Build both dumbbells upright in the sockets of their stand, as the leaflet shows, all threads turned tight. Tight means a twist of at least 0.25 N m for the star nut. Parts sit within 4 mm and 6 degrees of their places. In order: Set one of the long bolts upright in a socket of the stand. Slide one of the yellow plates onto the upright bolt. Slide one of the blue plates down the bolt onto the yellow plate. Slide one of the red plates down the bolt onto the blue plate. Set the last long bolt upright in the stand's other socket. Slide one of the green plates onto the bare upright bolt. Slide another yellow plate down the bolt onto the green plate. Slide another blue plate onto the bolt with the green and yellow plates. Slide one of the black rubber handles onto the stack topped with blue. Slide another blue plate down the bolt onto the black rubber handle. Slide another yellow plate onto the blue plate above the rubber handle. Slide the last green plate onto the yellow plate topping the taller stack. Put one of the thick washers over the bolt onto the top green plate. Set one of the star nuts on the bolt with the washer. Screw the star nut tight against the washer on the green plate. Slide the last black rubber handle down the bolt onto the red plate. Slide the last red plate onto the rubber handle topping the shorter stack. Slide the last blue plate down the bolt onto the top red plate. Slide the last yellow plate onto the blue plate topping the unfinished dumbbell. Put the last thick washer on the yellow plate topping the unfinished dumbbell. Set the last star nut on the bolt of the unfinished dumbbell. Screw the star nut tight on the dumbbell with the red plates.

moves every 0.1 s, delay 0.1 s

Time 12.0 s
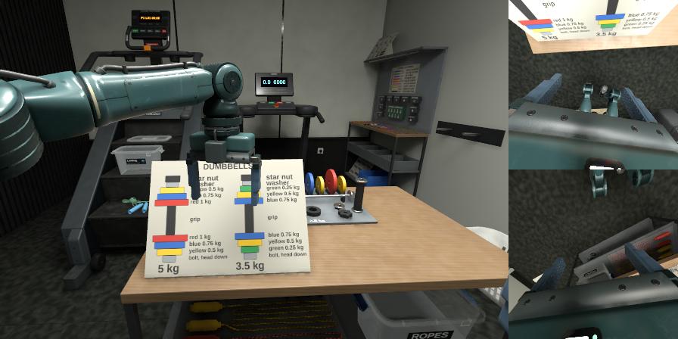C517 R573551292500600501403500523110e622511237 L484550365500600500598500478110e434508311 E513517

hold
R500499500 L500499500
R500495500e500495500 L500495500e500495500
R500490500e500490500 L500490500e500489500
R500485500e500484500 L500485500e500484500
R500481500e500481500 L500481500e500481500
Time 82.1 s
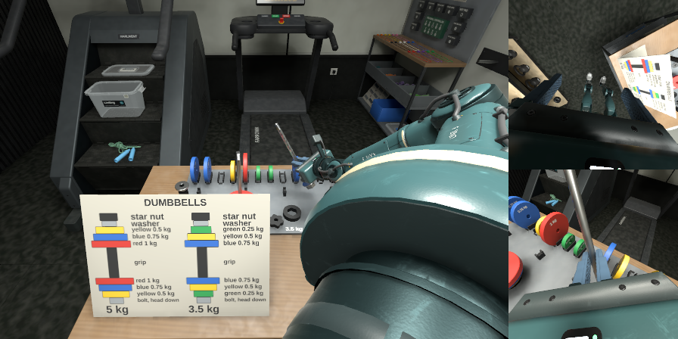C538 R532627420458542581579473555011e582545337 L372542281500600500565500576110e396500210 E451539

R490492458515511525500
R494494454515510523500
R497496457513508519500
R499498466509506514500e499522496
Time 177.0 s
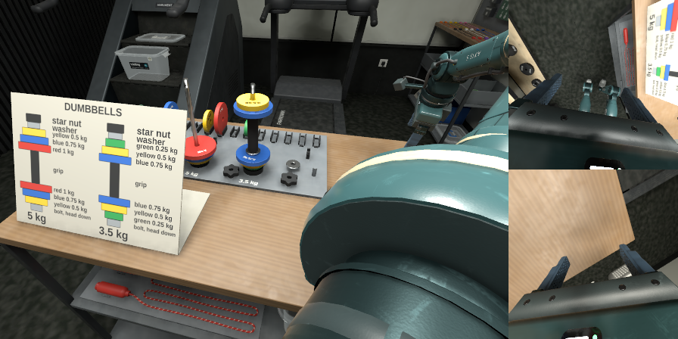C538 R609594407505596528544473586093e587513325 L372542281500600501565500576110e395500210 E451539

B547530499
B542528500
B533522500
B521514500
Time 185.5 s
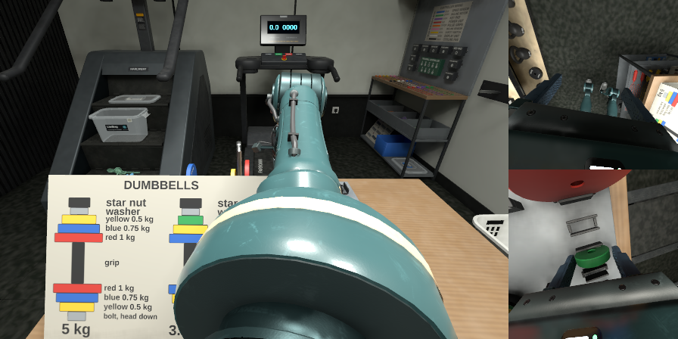C528 R517616438489596525502475597063e518524360 L362546218500600500525500597110e415504165 E425528

R500500500500500500460
R500500500500500500490
R500500500500500500490
R500498500500500500490
R500491500
R499480502501499500500
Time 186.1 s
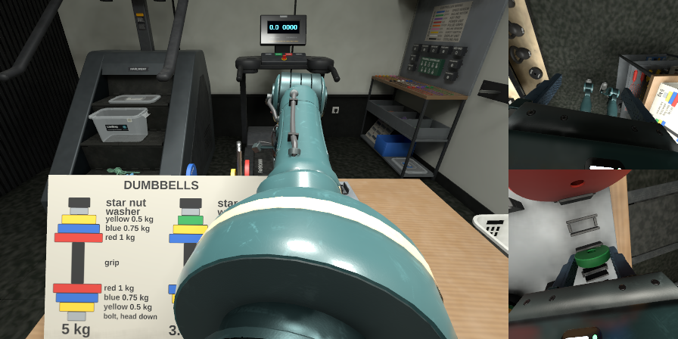C528 R517616438490596525502475597057e518524360 L362546218500600500525500597110e415504165 E425528

R493467509505496502500
R487459516510492504500
R480455525516486506500e508482492
R475454530520482507500
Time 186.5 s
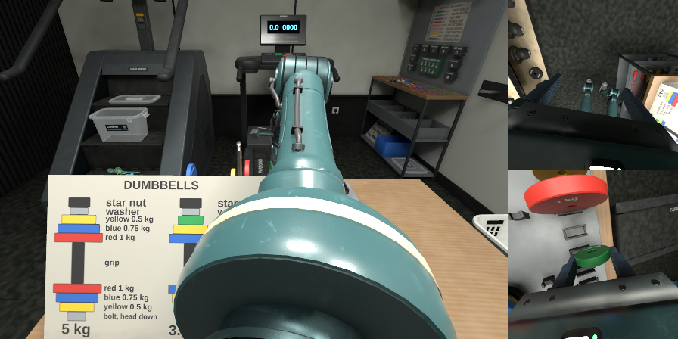C528 R513602443484593534495465594057e519518358 L362546218500600500525500597110e415504165 E425528

R471454531523481506500
R468454528525480506500
R465455523526479505500
R462456518527479503500
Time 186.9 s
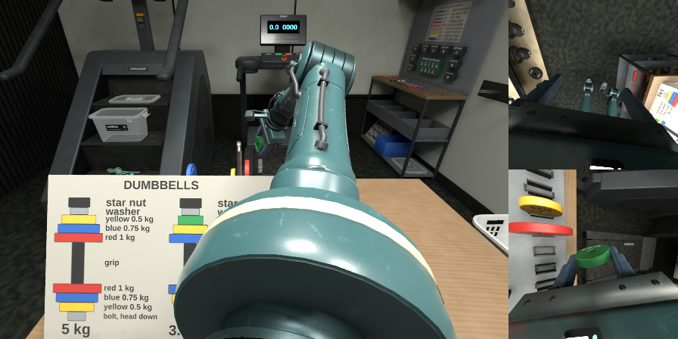C528 R501583455463575555476435572057e525514355 L362546218500600500525500597110e415504165 E425528

R461457513527480501500
R459458507527480500500
R458461501527481499500e523517498
R456463495528481497500e522522499
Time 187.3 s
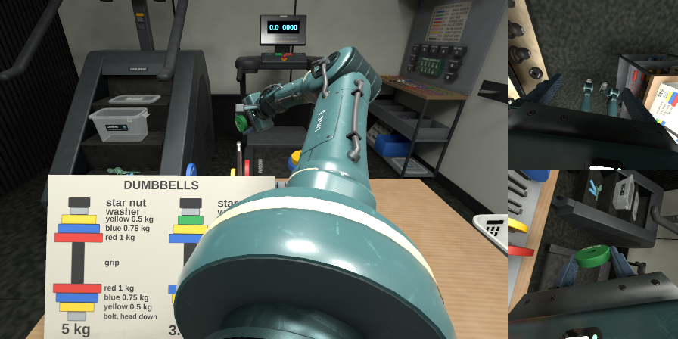C528 R484565459445550566461414533057e534517353 L362546218500600500525500597110e415504165 E425528

R455464489528482496500e519525500
R454467483528483494500e515526501
R453471476528484493500e512526501
R453474471527485493500e508523501
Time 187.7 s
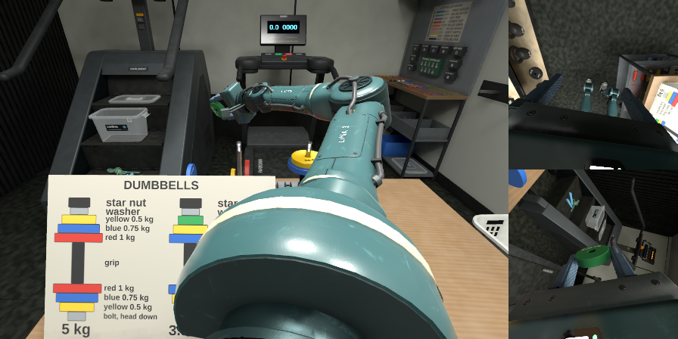C528 R466551454431527567452413486057e542526353 L362547218500600500525500597110e415504165 E425528

R455478466526486493500
R457480463525488492500
R458484459524488492500
R460489456522488492500
